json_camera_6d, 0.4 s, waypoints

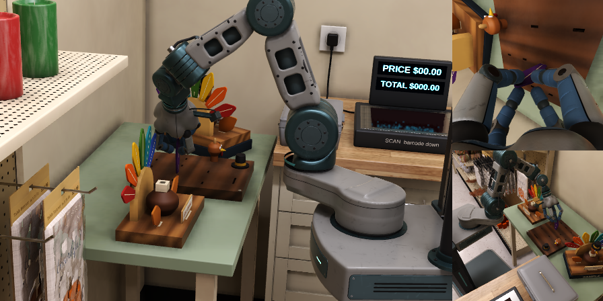R -122 -18 1881, -2 56 83, -81 48 -34, 22, tips 0 -20 158, 20 0 158, 0 21 158, -21 0 158. Camera 721, 4 -94 -33
{"arm": {"position": [-0.122, -0.018, 1.881], "rotation": [0.587, 0.676, -0.446, -0.809, 0.476, -0.344], "gripper": 0.022, "thumb": [0.000, -0.020, 0.158], "index": [0.020, 0.000, 0.158], "middle": [0.000, 0.021, 0.158], "ring": [-0.021, 0.000, 0.158]}}

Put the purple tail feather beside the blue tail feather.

{"arm": {"position": [-0.122, -0.002, 1.903], "rotation": [0.583, 0.678, -0.448, -0.812, 0.474, -0.340], "gripper": 0.008, "thumb": [0.000, -0.012, 0.158], "index": [0.013, 0.000, 0.158], "middle": [0.000, 0.013, 0.158], "ring": [-0.013, 0.000, 0.158]}}
